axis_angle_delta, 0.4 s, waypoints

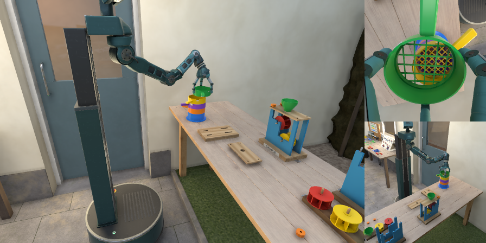R 619 167 232, 0 1 -100, -69 72 1, 124, tips 0 -70 153, 60 35 154, -61 35 154. Base. Camera 37 -1206 632, 28 87 -40, 95 -30 1

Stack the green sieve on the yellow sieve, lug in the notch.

position: -0.3 0.0 0.2; rotation: 0.05 -0.37 0.93 0.1; gripper: 10.9; thumb: 0.0 1.3 0.2; index: -1.9 -1.2 0.1; middle: 1.8 -1.2 0.2
base: 0.0 0.0 0.0
